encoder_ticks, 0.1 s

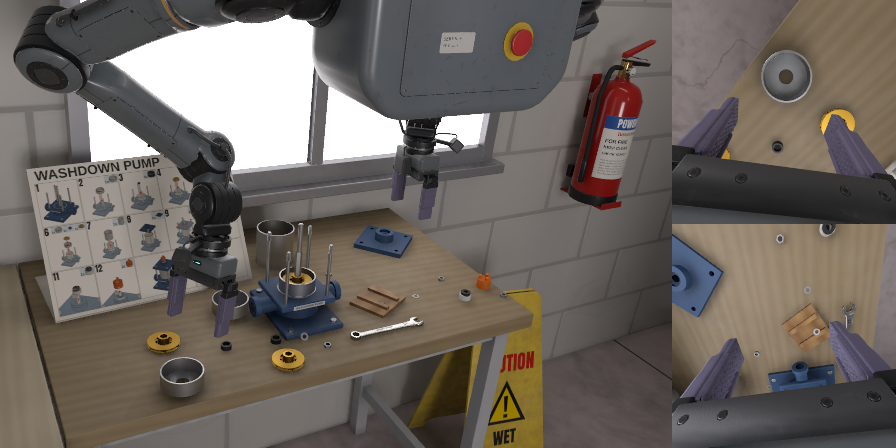R joints 70 53 -107 109 -62 -22 53, 362 -272 986, 0 -1 -100, -100 0 0, 94. L joints 64 37 -125 108 -59 -33 101, 230 249 896, -11 18 -98, 86 50 0, 94. Torso joints 646. Base. Camera -747 577 1570, 78 -47 -42, -48 -87 9
2847,2652,826,3293,1342,1799,2647,94,2771,2471,628,3277,1376,1676,3201,94,646,0,0,2048

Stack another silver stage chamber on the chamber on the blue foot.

2848,2651,827,3292,1342,1799,2647,94,2718,2477,632,3214,1436,1662,3126,94,646,0,0,2048
